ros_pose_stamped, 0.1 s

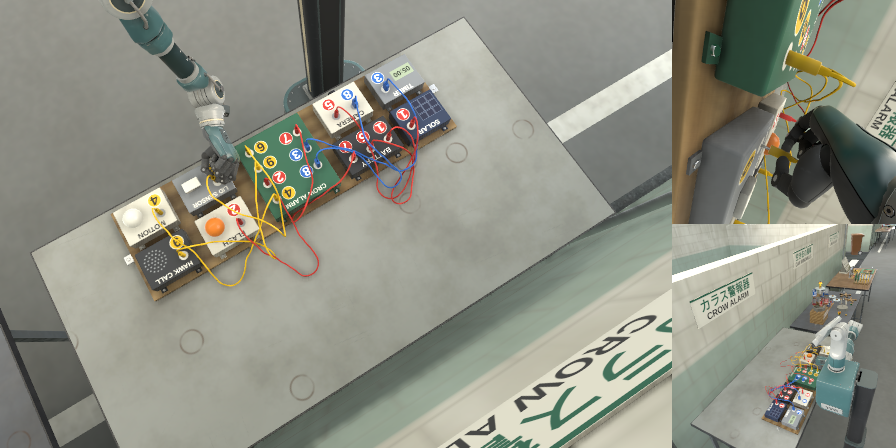R 313 -567 67, 46 -80 -39, 87 50 -1, 0, tips 18 35 106, 19 55 108, 7 45 62, -10 43 56, -22 42 51. Base. Camera 804 -498 1187, -20 12 -97, 52 86 0
pose: {position: {x: 0.3126, y: -0.5675, z: 0.0674}, orientation: {x: 0.415, y: 0.722, z: -0.281, w: 0.478}}
gripper: {position: 0.0004}
thumb: {thumb_x: 0.0180, thumb_y: 0.0347, thumb_z: 0.1059}
index: {index_x: 0.0186, index_y: 0.0553, index_z: 0.1079}
middle: {middle_x: 0.0067, middle_y: 0.0448, middle_z: 0.0622}
ring: {ring_x: -0.0100, ring_y: 0.0432, ring_z: 0.0556}
little: {little_x: -0.0218, little_y: 0.0416, little_z: 0.0506}
base: {forward: 0.0000, left: 0.0000, turn_left: 0.000}

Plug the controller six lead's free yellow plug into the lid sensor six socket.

pose: {position: {x: 0.3126, y: -0.5673, z: 0.0666}, orientation: {x: 0.415, y: 0.722, z: -0.282, w: 0.477}}
gripper: {position: 0.0000}
thumb: {thumb_x: 0.0190, thumb_y: 0.0436, thumb_z: 0.1012}
index: {index_x: 0.0201, index_y: 0.0466, index_z: 0.1027}
middle: {middle_x: 0.0067, middle_y: 0.0449, middle_z: 0.0621}
ring: {ring_x: -0.0104, ring_y: 0.0426, ring_z: 0.0557}
little: {little_x: -0.0214, little_y: 0.0413, little_z: 0.0512}
base: {forward: -0.0001, left: -0.0001, turn_left: 0.000}
